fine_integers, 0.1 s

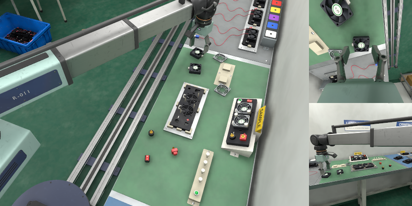R 825 -460 47, 0 0 -100, 30 95 0, 62. Base. Camera -75 -612 796, 56 23 -79, 37 -93 0
82453,-46045,4674,-4800,-31032,4,6199,0,0,0

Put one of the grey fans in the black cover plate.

82498,-45880,4013,-4853,-31073,-42,6200,26,-2,1
